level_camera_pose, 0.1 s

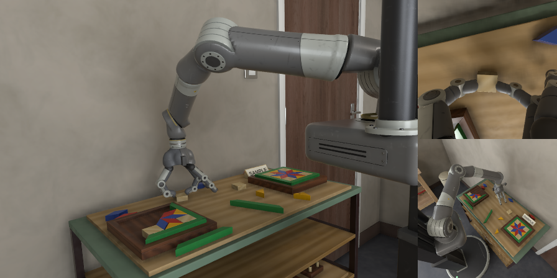R -118 352 1069, 0 100 0, 92 0 40, 33, tips 0 -30 158, 30 120 161, 0 27 159, -30 121 160. Base. Camera 1182, -1 14 99, 100 5 0
R471588517500600500592500540033t500500500i500500500m500500500r500500500 B500500500

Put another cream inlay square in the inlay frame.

R471588517500600500592500540030t500501500i500494504m500498499r500492506
